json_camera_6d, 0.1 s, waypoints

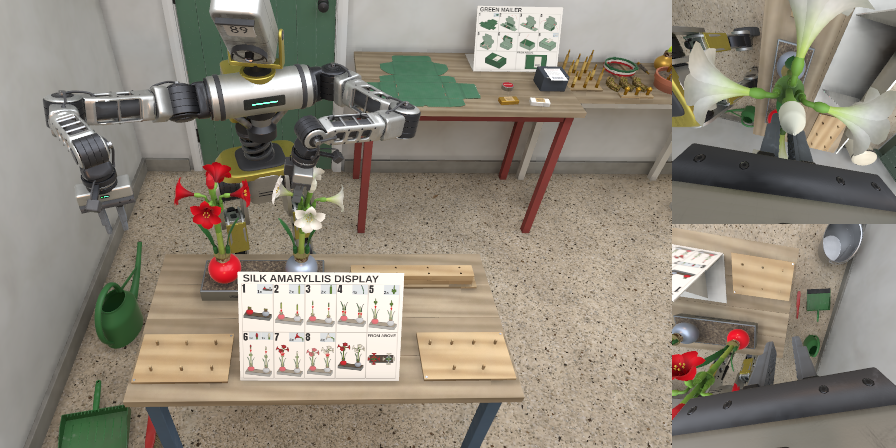R -504 4 1200, -3 73 68, -92 24 -30, 24. L -103 -75 1369, -20 67 71, 2 73 -68, 11. Base. Camera 1254, 3 -73 -68
{"right": {"position": [-0.504, 0.004, 1.200], "rotation": [0.380, 0.638, -0.670, -0.924, 0.239, -0.297], "gripper": 0.024}, "left": {"position": [-0.103, -0.075, 1.369], "rotation": [0.979, 0.126, 0.162, 0.018, 0.733, -0.680], "gripper": 0.011}, "base": [0.000, 0.000, 0.000]}

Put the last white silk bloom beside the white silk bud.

{"right": {"position": [-0.505, 0.005, 1.201], "rotation": [0.387, 0.637, -0.667, -0.922, 0.248, -0.298], "gripper": 0.024}, "left": {"position": [-0.103, -0.065, 1.361], "rotation": [0.980, 0.119, 0.160, 0.004, 0.791, -0.611], "gripper": 0.000}, "base": [0.000, 0.000, 0.000]}
